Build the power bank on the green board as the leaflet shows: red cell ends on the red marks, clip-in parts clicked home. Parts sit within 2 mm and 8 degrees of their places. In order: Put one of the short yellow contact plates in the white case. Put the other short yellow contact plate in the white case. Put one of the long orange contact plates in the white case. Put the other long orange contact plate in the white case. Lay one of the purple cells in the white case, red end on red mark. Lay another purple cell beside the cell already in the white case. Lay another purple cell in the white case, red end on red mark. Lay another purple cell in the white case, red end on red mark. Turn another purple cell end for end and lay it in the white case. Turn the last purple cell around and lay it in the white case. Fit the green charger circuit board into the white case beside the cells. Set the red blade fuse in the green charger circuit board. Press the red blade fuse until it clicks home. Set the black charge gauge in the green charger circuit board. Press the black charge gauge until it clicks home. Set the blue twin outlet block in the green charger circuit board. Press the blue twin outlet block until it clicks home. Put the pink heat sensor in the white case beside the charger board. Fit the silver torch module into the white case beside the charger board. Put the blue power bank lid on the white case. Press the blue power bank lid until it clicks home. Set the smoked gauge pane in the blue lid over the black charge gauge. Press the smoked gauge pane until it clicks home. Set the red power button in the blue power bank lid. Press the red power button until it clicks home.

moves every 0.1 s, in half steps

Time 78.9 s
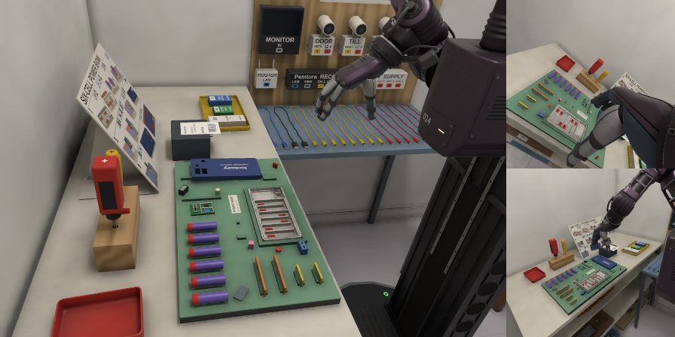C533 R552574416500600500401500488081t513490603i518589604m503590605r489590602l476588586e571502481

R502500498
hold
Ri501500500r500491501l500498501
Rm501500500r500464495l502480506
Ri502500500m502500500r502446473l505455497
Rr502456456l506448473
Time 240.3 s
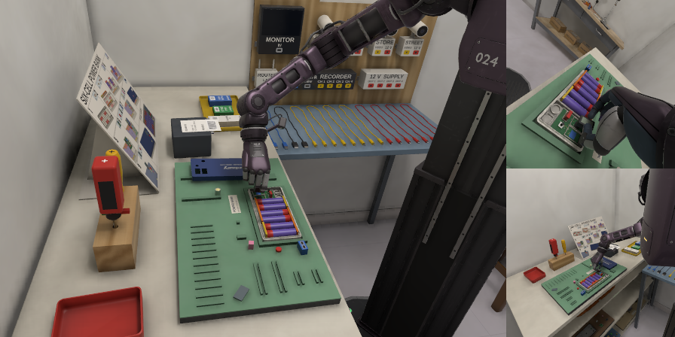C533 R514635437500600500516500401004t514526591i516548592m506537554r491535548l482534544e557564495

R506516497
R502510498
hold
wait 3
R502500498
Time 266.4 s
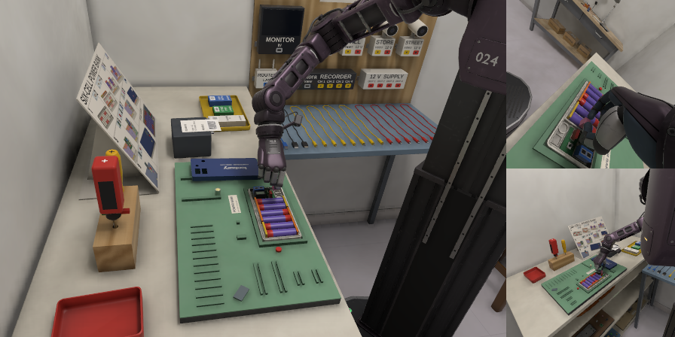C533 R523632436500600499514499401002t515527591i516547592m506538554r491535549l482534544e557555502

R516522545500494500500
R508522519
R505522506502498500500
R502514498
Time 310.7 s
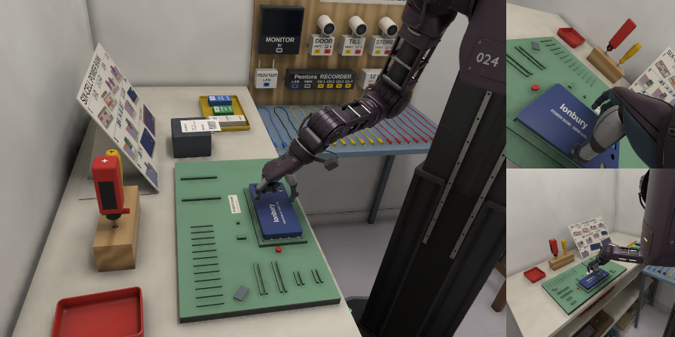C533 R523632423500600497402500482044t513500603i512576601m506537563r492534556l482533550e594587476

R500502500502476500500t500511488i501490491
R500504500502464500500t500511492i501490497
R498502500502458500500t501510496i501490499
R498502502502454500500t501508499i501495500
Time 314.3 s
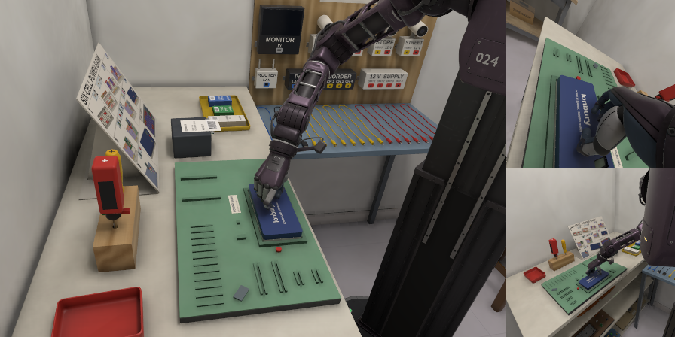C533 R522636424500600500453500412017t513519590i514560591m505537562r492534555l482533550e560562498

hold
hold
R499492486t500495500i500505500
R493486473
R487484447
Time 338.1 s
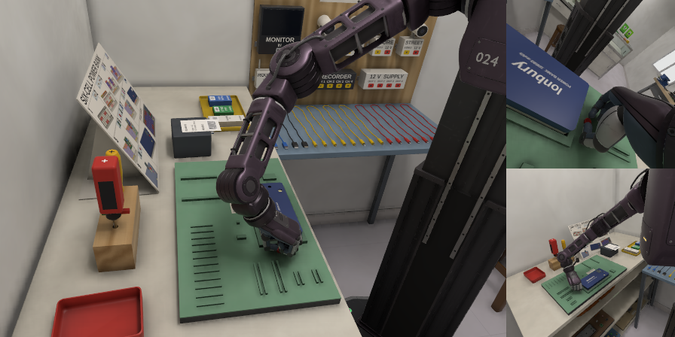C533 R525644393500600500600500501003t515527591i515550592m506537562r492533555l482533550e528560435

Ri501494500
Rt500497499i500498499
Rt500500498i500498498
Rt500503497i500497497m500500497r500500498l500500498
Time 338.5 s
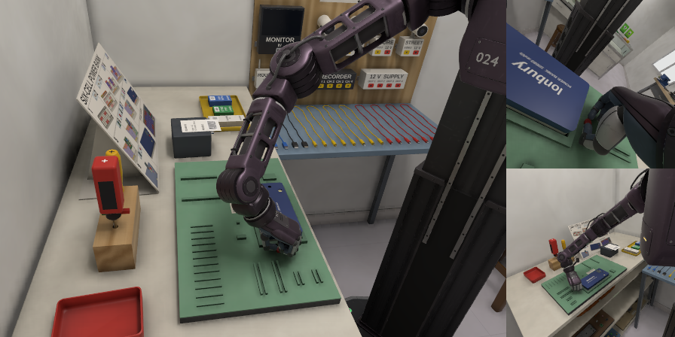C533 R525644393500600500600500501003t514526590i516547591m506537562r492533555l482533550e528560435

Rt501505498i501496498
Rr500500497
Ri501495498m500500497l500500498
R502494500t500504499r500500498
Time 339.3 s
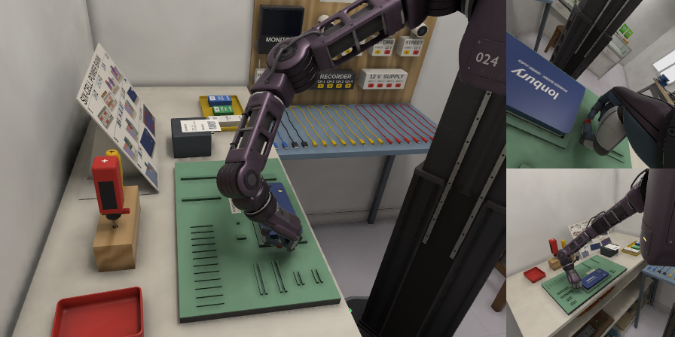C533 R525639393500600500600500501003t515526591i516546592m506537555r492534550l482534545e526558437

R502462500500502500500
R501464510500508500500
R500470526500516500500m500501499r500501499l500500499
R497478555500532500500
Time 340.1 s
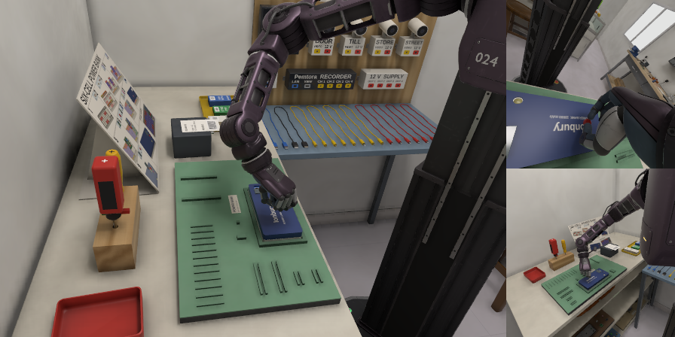C533 R523631417500600501588500453004t515526591i516546592m506538554r492535548l482534544e524547467

R491500633500582500500
R493504617500572500500
R493510599500560500500
R495516571500544500500
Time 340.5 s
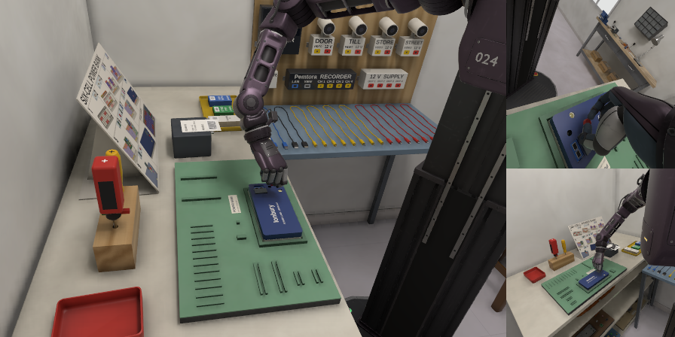C533 R522632439500600500558500419004t515526591i516546592m506538554r492535548l482534544e530537487

R494520545500528500500
R498518518
R501516506502504502500
hold
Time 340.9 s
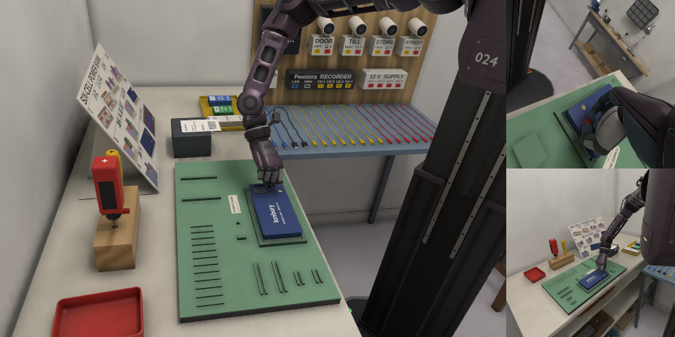C533 R521636443500600501551501414004t515526591i516546592m506538554r492535548l482534544e532537489

hold
hold
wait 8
R500500496
hold
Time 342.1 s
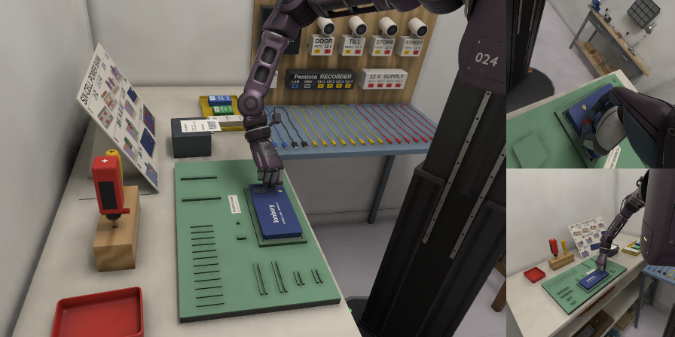C533 R521636443499600501551501414004t515526591i516546592m506538554r492535548l482534544e532537489

hold
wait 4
R504502496502500496500
R503504494505500493500
R503508494
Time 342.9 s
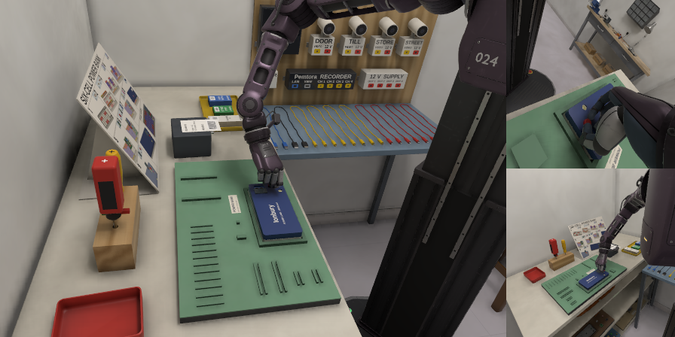C533 R521637442502600502551501414004t515526591i516546592m506538554r492535548l482534544e531538488

R502508496
R502506498
hold
hold
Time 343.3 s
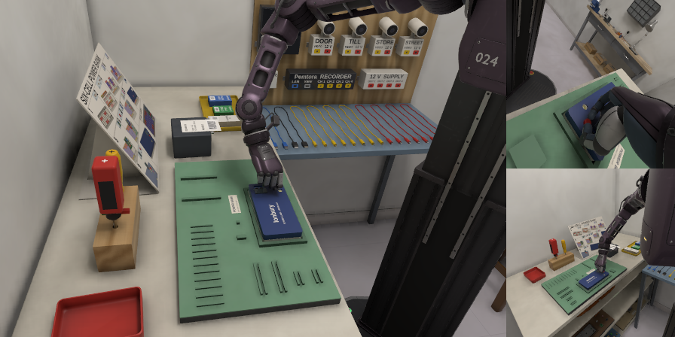C533 R521638442502600503551502414004t514526591i516546592m506538554r492535548l482534544e531540487

hold
hold
hold
Rt501505497r500501500
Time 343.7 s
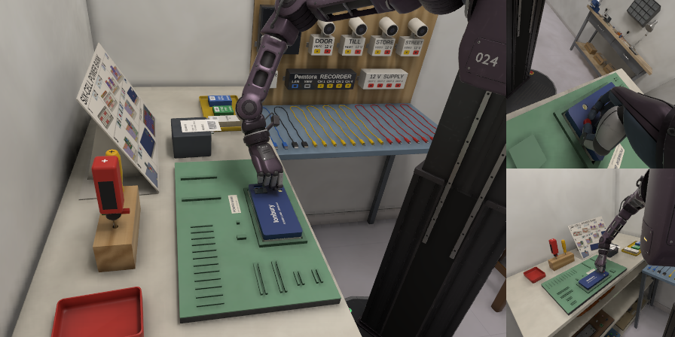C533 R521638442502600503551502414004t514526591i516546592m506538554r492535548l482534544e531540487

hold
hold
R502502498t500504498i500497499
Rt500502500i500499500
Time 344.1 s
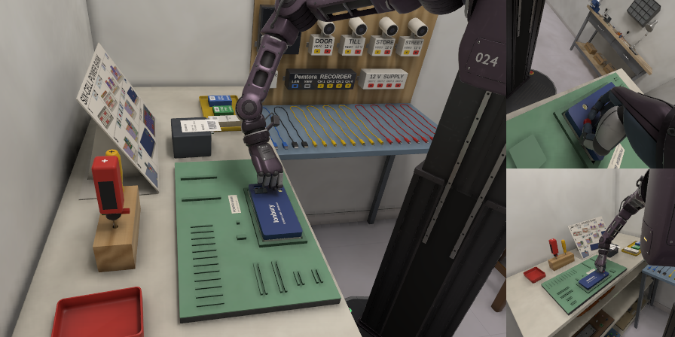C533 R521638442502600503551502414004t515526591i516546592m506538554r492536548l482534544e531540487

Rt500499500i500501500
Rt500497500i500503500
Rt500495501i500505500
Rt500496500
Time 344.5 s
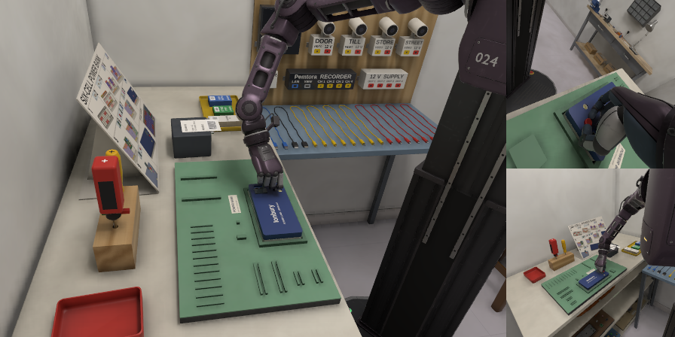C533 R521638442502600503551502414008t514523591i516549592m506538554r492536548l482534544e531540487

R502498498t500501500i499505500m500499503r500499502l500500501
R502496498m500500505r500498503l501498503
R502490500m500500505r500499502l501499504
R500486500t500505500i500495500m500499506r500499505l500499505
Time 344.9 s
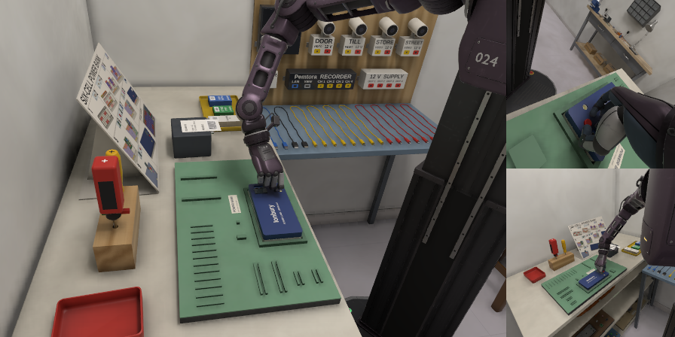C533 R521637442502600503551502414009t514524591i515554592m506538558r492534551l482533546e531539487

R498486500t500505500i500495500l500500504
R498492500i501495500
R500496500i501495500
Rt500501500i501495500
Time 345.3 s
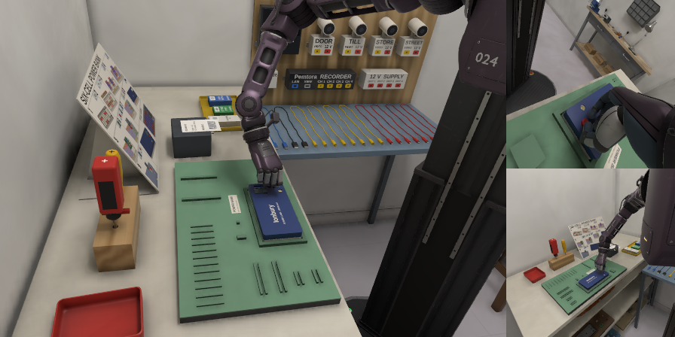C533 R521636442502600503551502414002t514528591i515549592m506536562r492534555l482533550e531538488

Rt500502500i500495500
Rt500504500i500496500
Rt500504500
R500502498t500505500
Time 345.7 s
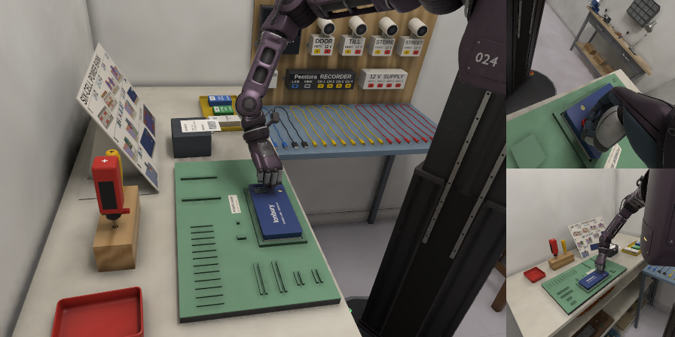C533 R521636442502600503551502414000t514532591i516543592m506536563r492534555l482533550e531538488

Rt500505499
R502504498t501502498i501497498
R502510500t501505497i501494496m500500497r500500498l500500498
R502518500t501502498i501496497
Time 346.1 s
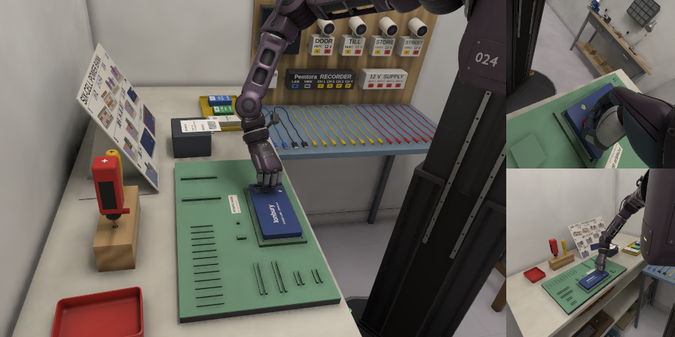C533 R521637442502600503551502414000t515534590i516542592m506536562r492534555l482533550e531539488

R502526500t500502499r500500497
R502532500t501506497i501494497m500500498l500500498
R502532500t502516491i503486491m500500498
R502526500t504524485i504480484m500500497r500501498l501501498
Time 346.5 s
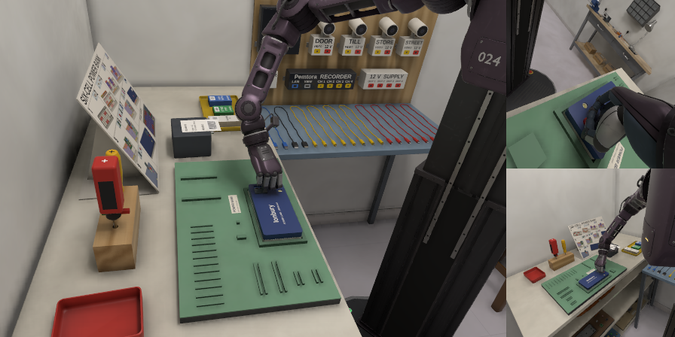C533 R521638442502600503550501414000t515533588i517541588m506536559r492534552l482533547e531541487

R502512502t504525484i504479484r500500498l501501498
R500500500m500500498
R500488500t503517490i503486490m500500501r499500500l501500500
R500480500t501501499i500501498m500500504r500500502l501499502
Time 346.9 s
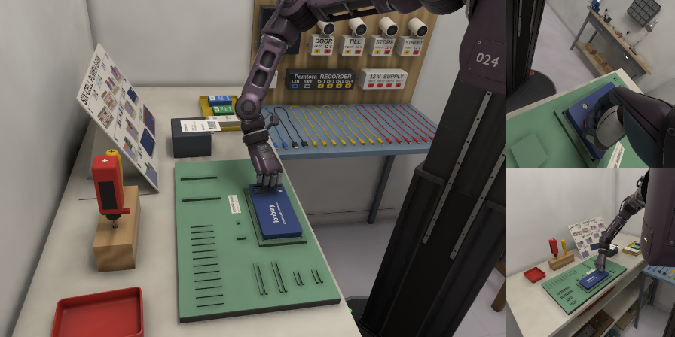C533 R521637442503600504551502414000t514535590i516542591m506536556r492534550l483534545e531540487

R502480498t500490501i498513501m499500505r500500505l501498503
R504486498500500500500t500488501i498514501m500500502
Rm500500502
Rl500500501
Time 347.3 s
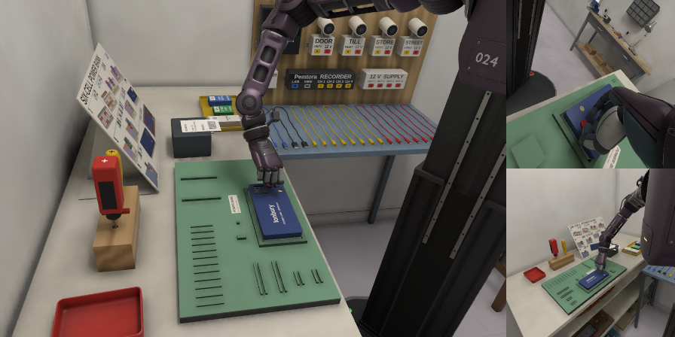C533 R521635442503600503551502414008t514525590i515555591m506536561r492534555l483532548e531537488

R500500498
Rm500501501
Rl500501501
hold
hold
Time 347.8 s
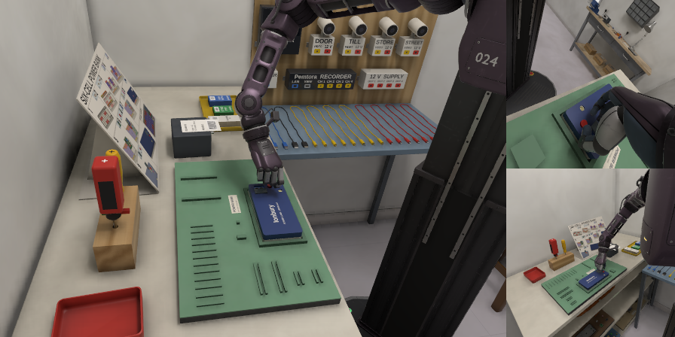C533 R521635442503600503551502414011t514523590i514556591m506537562r492534555l483533550e531537488

R504492500t499490501i499512500
R506482499t498481507i498519507
R510464501
R514448501t499489505
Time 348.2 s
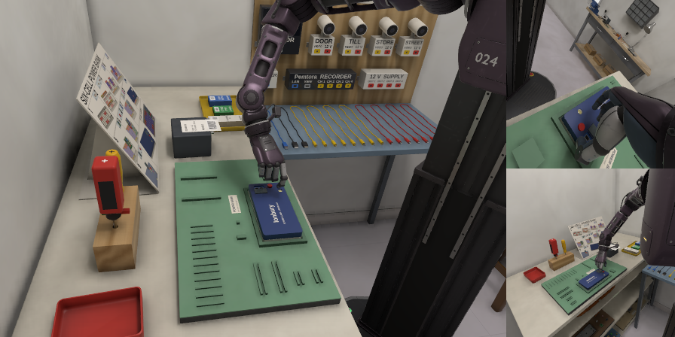C533 R522630443503600503551502414037t512506597i512574598m506537562r492534555l483533550e532535490

R520430500i500503501
R522422502t500498500
R522424502
R518436502
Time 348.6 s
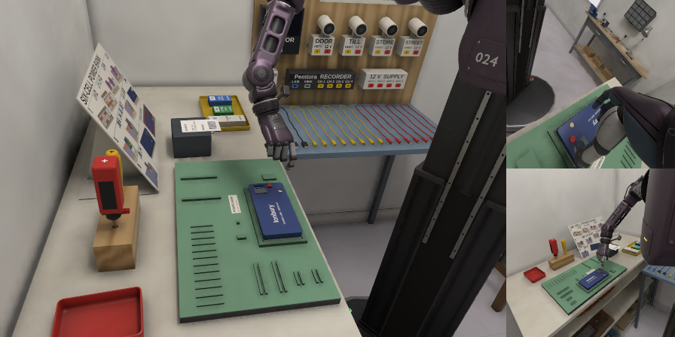C533 R526616443502600504551502414041t513503597i513576598m506537562r492534555l483533550e533523495

R512454499
R508470499
R506486497
hold
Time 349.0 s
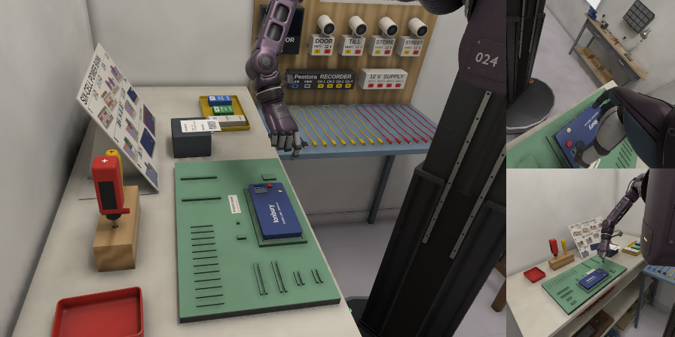C533 R527611443503600503551502414041t513503597i513576598m506537562r492534555l483533550e535517497

R502498498
hold
hold
hold
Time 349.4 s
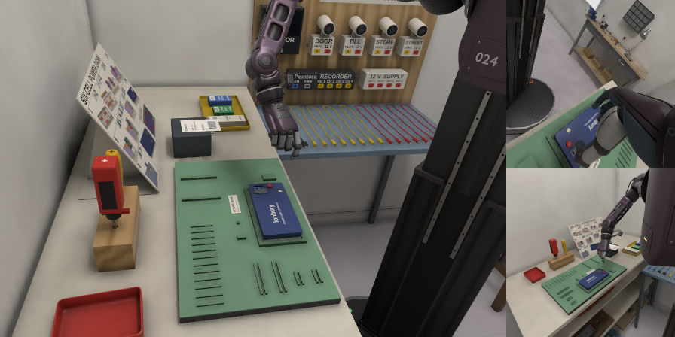C533 R527611443503600503551502414041t513503597i513576598m506537562r492534555l483533550e535517497

hold
hold
